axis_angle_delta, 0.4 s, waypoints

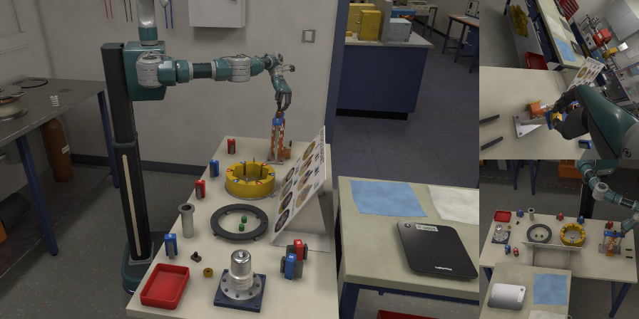R 628 10 1025, -15 -7 -99, 35 -94 1, 10, tips 12 36 122, 24 57 124, 7 66 125, -10 43 56, -22 42 51. Base. Camera 195 -1598 1601, 13 88 -46, 99 -14 0

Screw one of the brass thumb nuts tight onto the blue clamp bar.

position: -0.5 -0.2 -0.3; rotation: -0.01 0.10 -1.00 9.2; gripper: 0.0; thumb: 0.4 0.7 -0.2; index: -0.1 -0.1 0.0; middle: -0.1 -0.8 -0.3; ring: 0.0 0.0 0.0; little: 0.0 -0.1 0.0
base: 0.0 0.0 0.0
